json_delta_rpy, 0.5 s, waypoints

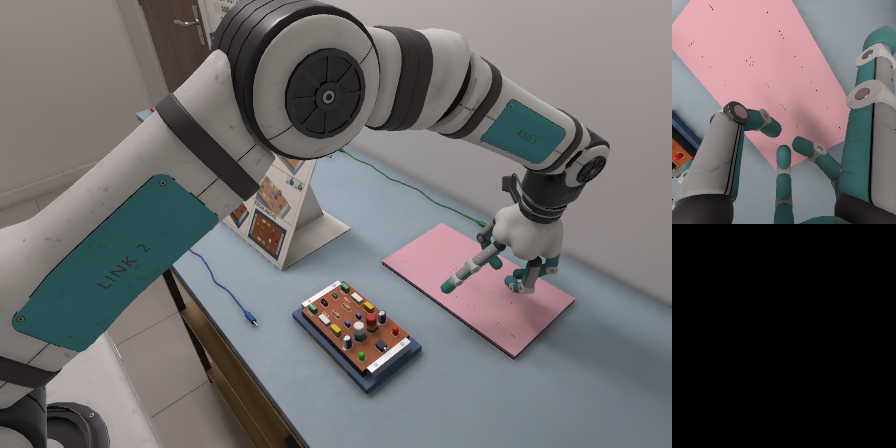R 722 -69 870, 0 18 -98, -1 -98 -18, 20, tips 0 -19 134, 111 -36 131, 11 14 134, -11 14 134, -113 -36 129. Base. Camera 195 -317 1403, 47 64 -61, 77 -63 -7

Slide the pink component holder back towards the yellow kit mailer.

{"arm": {"position": {"x": -0.1, "y": 0.0, "z": 0.0}, "grip": 1.00, "thumb": {"thumb_x": 0.0, "thumb_y": -96.9, "thumb_z": -6.3}, "index": {"index_x": 1.4, "index_y": -0.4, "index_z": -1.4}, "middle": {"middle_x": 58.6, "middle_y": 81.7, "middle_z": -5.8}, "ring": {"ring_x": -58.7, "ring_y": 81.5, "ring_z": -5.6}, "little": {"little_x": -0.3, "little_y": -0.5, "little_z": -0.6}}}
